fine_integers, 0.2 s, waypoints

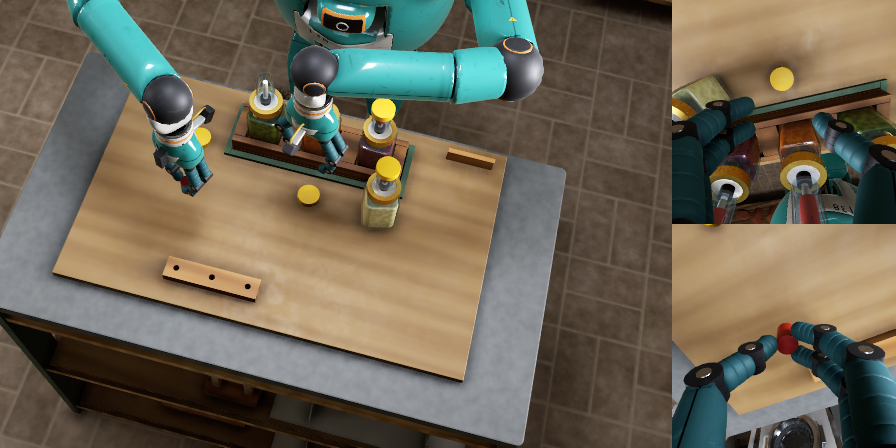R 560 -177 131, 1 1 -100, 36 93 1, 10, tips 0 -14 146, 12 14 147, -12 14 147. L 474 22 173, 0 0 -100, -28 -96 0, 49, tips 0 34 146, 12 -33 147, -12 -33 147. Base. Camera 1229 186 1479, -44 -6 -90, -25 97 6
56049,-17681,13142,5705,30814,135,1026,0,-1367,14606,1151,1387,14707,-1151,1351,14703,47449,2175,17277,31089,-4503,5,4902,0,3350,14585,1151,-3266,14679,-1151,-3258,14677,0,0,0

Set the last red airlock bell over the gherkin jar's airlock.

51427,-15775,17142,5950,30805,156,0,0,-917,14464,1152,1104,14657,-1152,966,14563,47449,2175,13277,30877,-4967,201,4918,0,3362,14581,1152,-3278,14672,-1152,-3269,14671,26,-9,2
